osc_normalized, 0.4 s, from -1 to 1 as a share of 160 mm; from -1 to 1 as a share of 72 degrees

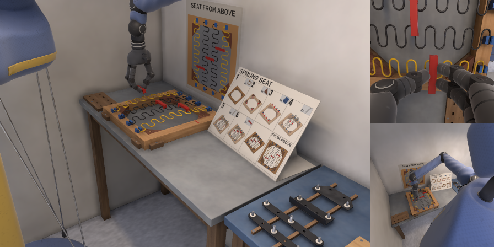R 603 -140 138, 2 0 -100, -92 40 -1, 9, tips 0 -15 176, 15 16 178, -15 17 178. Base. Camera -541 -1128 696, 75 49 -45, 55 -84 0

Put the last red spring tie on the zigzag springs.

[-0.177, -0.078, -0.159, 0.000, 0.003, 0.012, 1.00, 0.000, 0.000, 0.000, 0.000, 0.000, 0.000, 0.000, 0.000, 0.000, 0.000, 0.000, 0.000]
